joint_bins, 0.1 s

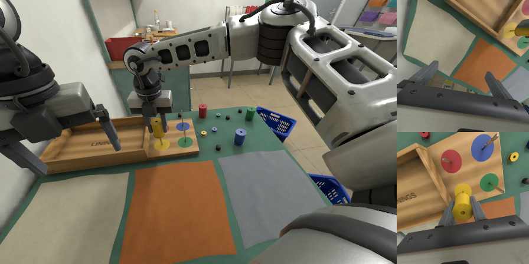R joints 108 22 -112 83 -72 77 81, 497 -95 96, 0 0 -100, -42 -91 0, 35. L joints 150 13 -136 109 -34 61 -125, 370 70 195, 0 0 -100, 0 -100 0, 110. Torso joints 330. Base. Head -28 42. Camera 114 -39 410, 66 -35 -67, -47 -88 0

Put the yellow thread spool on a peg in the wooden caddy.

127 128 128 128 127 127 128 58 128 128 128 128 128 128 128 255 128 128 128 128 128 128
